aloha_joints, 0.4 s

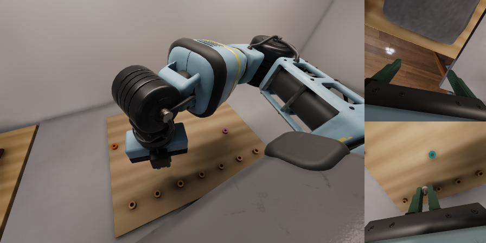R joints 122 26 -81 128 -85 97 -60, 354 -67 89, 0 1 -100, -31 -95 -1, 13. L joints 65 108 -20 115 -70 95 -163, 352 507 181, 0 0 -100, 0 -100 0, 110. Torso joints 323. Base. Head -30 50. Camera 207 -38 419, 56 -32 -77, -50 -87 0
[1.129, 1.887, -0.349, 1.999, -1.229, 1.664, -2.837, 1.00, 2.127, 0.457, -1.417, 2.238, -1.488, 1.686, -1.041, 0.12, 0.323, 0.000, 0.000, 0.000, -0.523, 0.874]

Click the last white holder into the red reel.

[1.128, 1.887, -0.347, 2.000, -1.230, 1.665, -2.836, 1.00, 2.110, 0.796, -1.357, 2.321, -1.456, 1.722, -1.180, 0.00, 0.323, 0.000, 0.000, 0.000, -0.522, 0.874]
